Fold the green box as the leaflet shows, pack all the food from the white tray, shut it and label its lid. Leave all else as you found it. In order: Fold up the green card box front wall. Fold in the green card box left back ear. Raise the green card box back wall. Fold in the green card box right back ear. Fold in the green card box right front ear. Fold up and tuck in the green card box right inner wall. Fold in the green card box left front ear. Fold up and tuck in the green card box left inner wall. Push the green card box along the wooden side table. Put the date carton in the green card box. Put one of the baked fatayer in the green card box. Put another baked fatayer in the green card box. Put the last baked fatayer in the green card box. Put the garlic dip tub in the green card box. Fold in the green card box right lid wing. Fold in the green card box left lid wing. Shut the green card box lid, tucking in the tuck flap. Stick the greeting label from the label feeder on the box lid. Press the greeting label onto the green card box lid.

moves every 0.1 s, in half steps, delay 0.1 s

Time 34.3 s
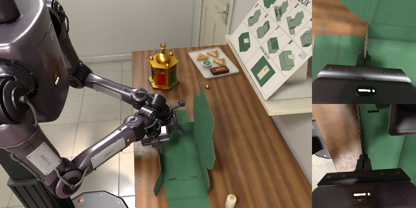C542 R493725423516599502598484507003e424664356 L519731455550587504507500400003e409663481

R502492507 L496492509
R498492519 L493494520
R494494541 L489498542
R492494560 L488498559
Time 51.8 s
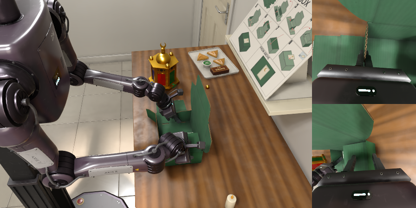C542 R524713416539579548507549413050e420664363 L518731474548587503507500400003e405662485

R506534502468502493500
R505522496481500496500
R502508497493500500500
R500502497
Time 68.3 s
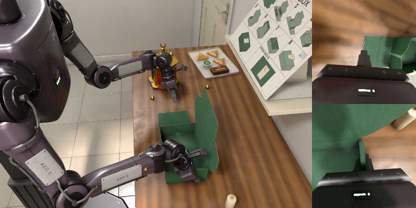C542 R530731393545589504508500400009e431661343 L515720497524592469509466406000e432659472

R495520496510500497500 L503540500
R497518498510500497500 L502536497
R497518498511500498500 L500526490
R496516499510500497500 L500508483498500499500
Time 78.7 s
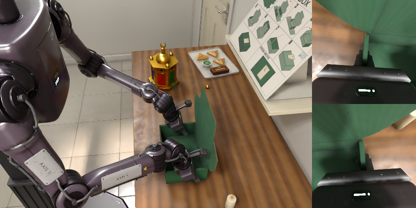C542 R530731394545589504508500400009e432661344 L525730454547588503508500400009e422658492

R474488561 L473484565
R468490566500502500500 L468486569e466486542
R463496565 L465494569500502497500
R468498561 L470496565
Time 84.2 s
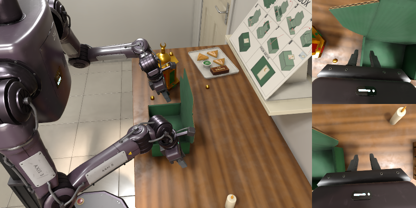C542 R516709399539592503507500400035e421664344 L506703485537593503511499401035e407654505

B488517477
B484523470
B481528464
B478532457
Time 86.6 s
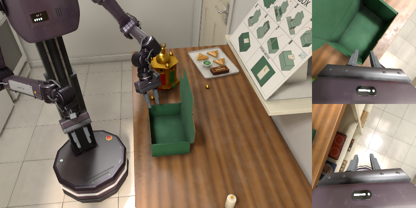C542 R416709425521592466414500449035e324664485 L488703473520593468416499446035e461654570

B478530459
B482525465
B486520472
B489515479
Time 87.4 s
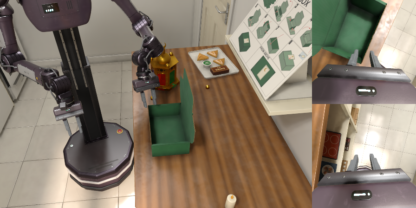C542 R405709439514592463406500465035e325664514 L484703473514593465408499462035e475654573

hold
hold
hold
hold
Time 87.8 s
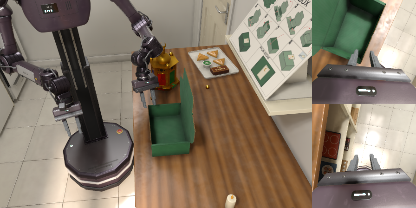C542 R404709438514592463406500465035e324664513 L484703473514593465408499462035e475654573

hold
hold
hold
R497502500 L497500500
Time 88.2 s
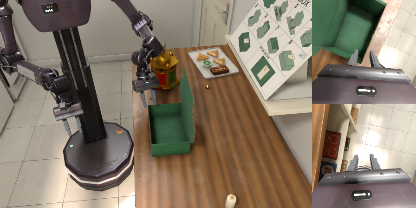C542 R404709438514592463406500465035e324664513 L484703473514593465408499462035e475654573

R498512503e503514500 L498512503e500514497
R498526503e503530500 L498526503e500530497
R499532502e504536498 L499532502e501536496
R498524499e504528498 L498524499e501528496
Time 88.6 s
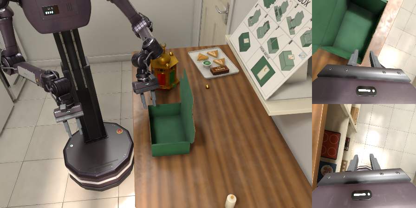C542 R404712439514592463406500465035e324667514 L484707473514593465408499462035e475657574

R497510500e503514500 L497510500e501514496
hold
hold
hold
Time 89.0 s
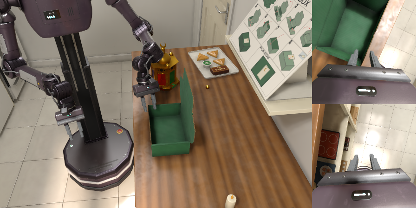C542 R404715438514592463406500465035e324671514 L484710473514593465408499462035e475661573

hold
L521480536491488498525
L544462571484474498500
L550454586481470496500
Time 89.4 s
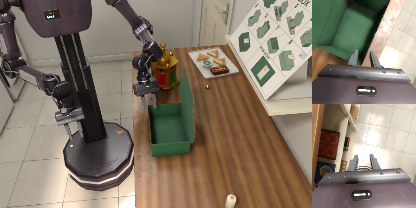C542 R404716438514592463406500465035e324670514 L486709476516592463409499458035e475660578

L550454586481470496500
L548454582482472497500
L548454579485476496500
L545450579491482498500
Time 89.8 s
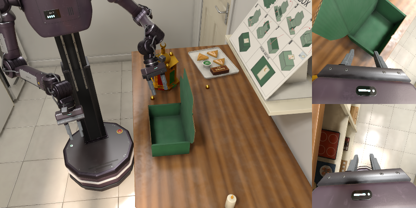C542 R404715439514592463406500465035e324670514 L498699495527585455421493439060e473651603

L541446581496486499500
L538446582497488498500
L538446582498490499500
L540446583499492502500
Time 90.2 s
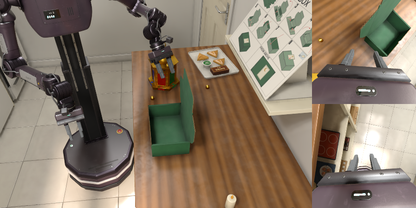C542 R404716438514592463406500465035e325670514 L508687512533582454428491431060e465645617

L542452584500490500500
L545470587501486498500
L549488587502482497500
L552502590505480494500
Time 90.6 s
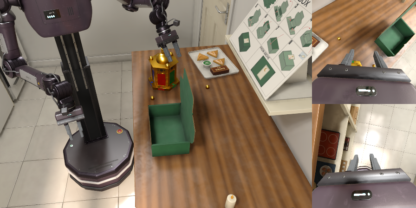C542 R404716439514592463406500465035e325670514 L518677531537582457434490426060e458641623

L552512590506478492500
L552518590505476494500
L555518589505476494500e458524489
L555516589506476492500e464526485
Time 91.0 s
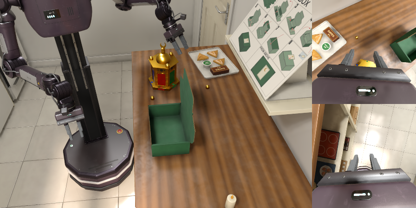C542 R404716438514592463406500465035e325670514 L530680550547582466447495415060e447641626

L552518587506476492500e475512493
L551518589505478494500
L555518587505476494500
L561528572504472498500
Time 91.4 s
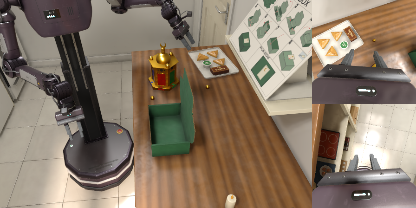C542 R404716438514592463406500465035e325670514 L542684570555580478462501407060e441644625

L565538550504470505500
L566548520502470514500
L564552496498470519500
L562552484498470519500
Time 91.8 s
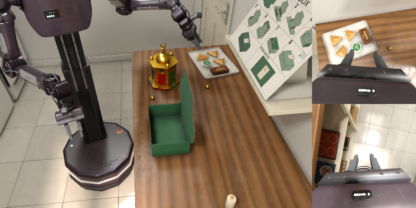C542 R404715439514592463406500465035e325670514 L557693582555583493483502401060e451646621

L558552483498470519500
L556552485497470520500
L556552485497472520500
L558552483497472520500
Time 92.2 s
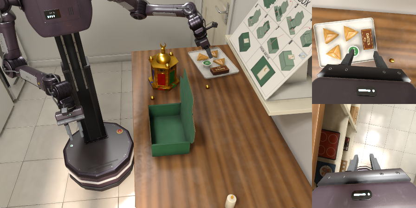C542 R404716438514592463406500465035e325670514 L571705578542591502506500400060e472647609

L554548485498472519500
L530528493499482512500
L506506499
L495498504
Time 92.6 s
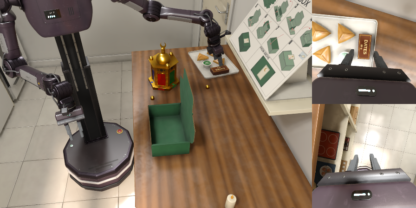C542 R405716438514592463406500465035e324670514 L583715574528596508525500403060e488643594

hold
L497502500
L506530499
L514560501
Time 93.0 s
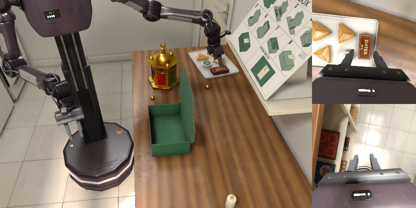C542 R404715439514592463406500465035e324670514 L582716575528596508525500403060e488643594

L516568505
L514554505
L506528505
hold
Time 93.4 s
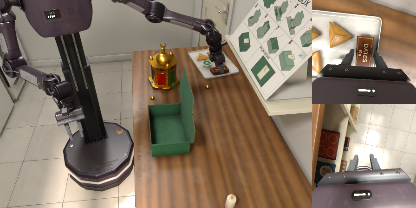C542 R405716438514592463406500465035e324670514 L586729575528596508525500403060e492642587

hold
L494498501500500500497
L496498502500500500496
hold
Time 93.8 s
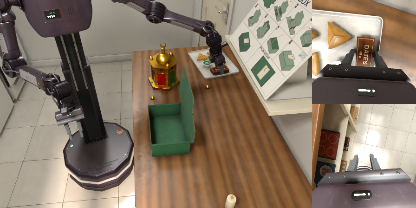C542 R404716439514592463406500465035e324670514 L586731576528596507525500403060e493642586

L497496500500500500497
hold
L494498501500500500497
hold
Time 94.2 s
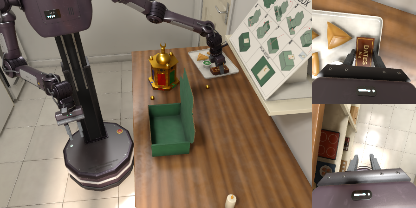C542 R404716438514592463406500465035e324670514 L587730576528596508525500403053e493642586

L496498502500500500497
hold
hold
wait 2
L494464498498500499500
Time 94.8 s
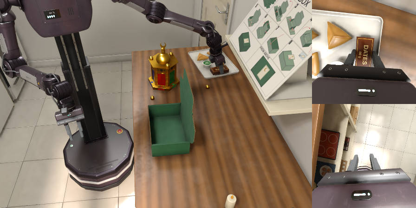C542 R404716438514592463406500465035e324670514 L586731576528596508525500403049e493642586

L492430491498500496500
L483414472498502489500
L472416451497504480500
L464422435497506475500
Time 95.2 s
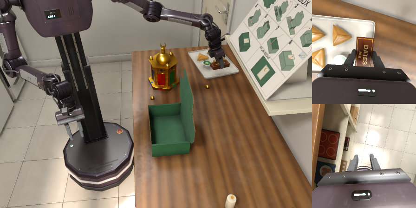C542 R404715439514592463406500465035e324670514 L584717571534594506524498403049e489643593

L461432425496508472500
L461438423496508469500
L460440420496508469500e465502536
L458440420496508469500e477490537
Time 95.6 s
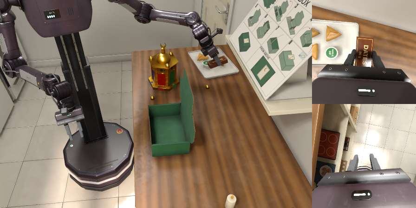C542 R404716438514592463406500465035e324670514 L576702555554584502517491402049e476649602

L454440422495508471500e488482536
L439452428494508478500e491480531
L427466437496508485500
L414484448498510493500
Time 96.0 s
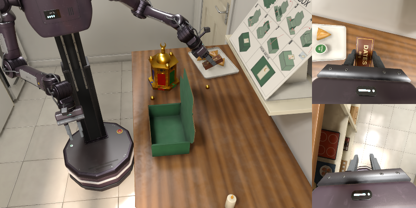C542 R404716438514592463406500465035e324670514 L564691538569572495509485402049e472646610

L406498459498510503500
L401506465500508507500e478506509
L400508467500508507500e488500509
L400508467500510507500e491498508
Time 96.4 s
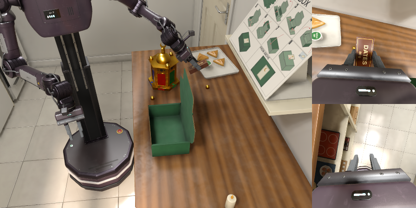C542 R404716438514592463406500465035e324670514 L543691529567573490503484401049e468645614

L400508467501510508500e494500505
L401508465500508507500e503496500
L401508465500508507500e514494498
L401508465500510507500
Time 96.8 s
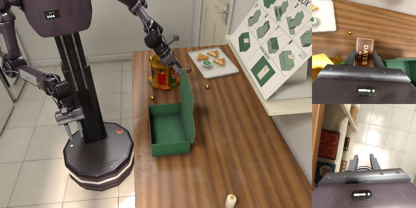C542 R404716438514592463406500465035e324670514 L522693521562577486497484401049e467644616

L406508459498510509500
L421508442497510510500
L441508422496510512500
L464510408495510514500
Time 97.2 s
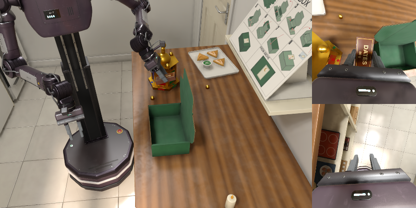C542 R404715439514592463406500465035e324670514 L503695510555581480491482402049e472645612

L482510398492510514500
L489510396495510514500
L492514401499510514500
L494526415510510513500
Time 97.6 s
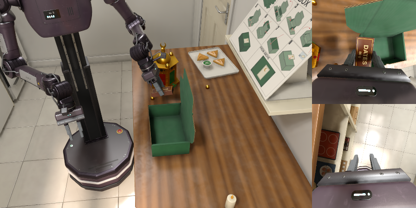C542 R404716438514592463406500465035e324670513 L499698487545586474486478403049e464661592

L496536432524508511500
L500540450531506509500
L501536466531504506500
L499520484518502503500
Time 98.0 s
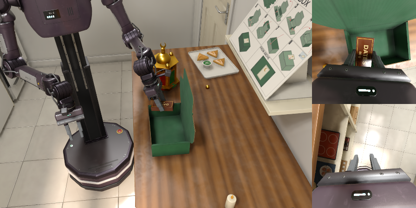C542 R404716438514592463406500465035e324670514 L499707472536593489482495402049e461668568

hold
L498496506500500500500
hold
L499504502
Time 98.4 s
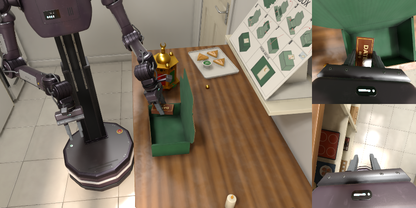C542 R404715439514592463406500465035e324670514 L499708471535593494481500402049e461667562

L499534502499500504500
L500564503501500508500
L499574504501500508500
L498570503501500506500
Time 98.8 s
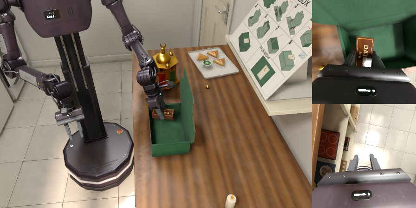C542 R404716438514592463406500465035e324670514 L500718472531595494481500402049e462667562

L498558503502500504500e517492490
L499542502500500503511
L497522500
hold
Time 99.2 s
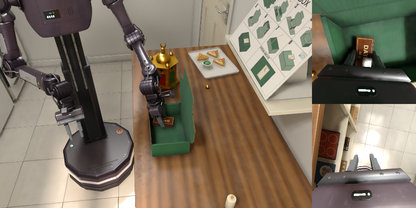C542 R404716438514592463406500465035e324670514 L500731472528596495481501402049e464666561

hold
hold
hold
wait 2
L499458502
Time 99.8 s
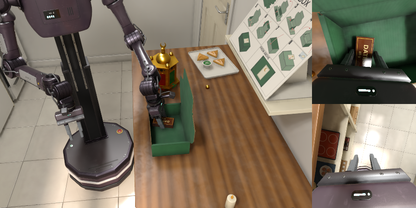C542 R404716438514592463406500465035e324670514 L499731472528596495481500402060e464666561

L498418503498500499500
L501400508495502496500
L502400517489504494530
L508416529480506490500
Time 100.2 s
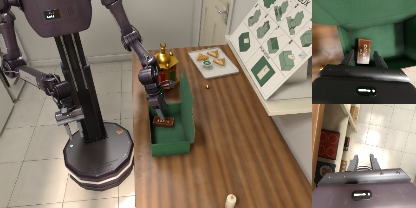C542 R404716438514592463406500465035e324670514 L500714472530595491480497402060e460668562

L517434540472506487500
L525438554469504484500
L528438562472500481500
L533436565480492483500
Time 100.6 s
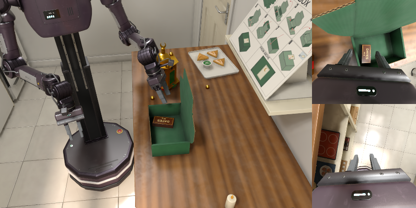C542 R404716438514592463406500465035e324670514 L504698482539588471476480405078e456668578

L539432567489484484500
L542432567494482485500
L542432570495480486500
L543434573497480488500
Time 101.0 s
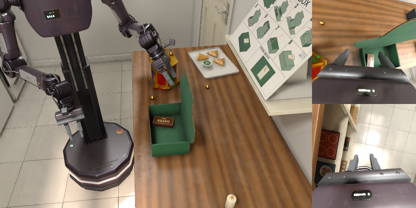C542 R404716438514592463406500465035e324670514 L514684497552579469483474405090e455665593

L544438574497480488500e468506499
L552456577499482492500e463514482
L561474579504484495500
L565494580507488498500
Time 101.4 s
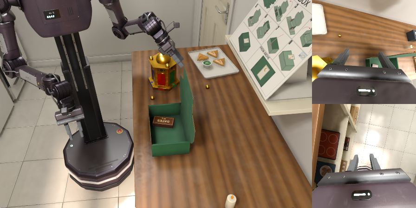C542 R404715439514592463406500465035e324670514 L525673514562575476495473404090e446666593

L568508579507490500500
L568514579509490502500
L566514578509488502500
L568512579509488502500
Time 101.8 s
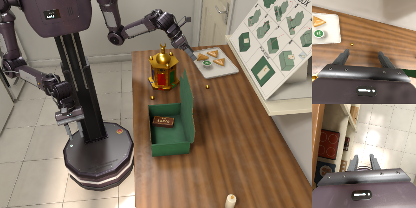C542 R404716438514592463406500465035e324670513 L540675531562577485503479402090e440670583

L568512579509490502500
L568512579509490502500
L566512578509490502500
L566514578509490502500
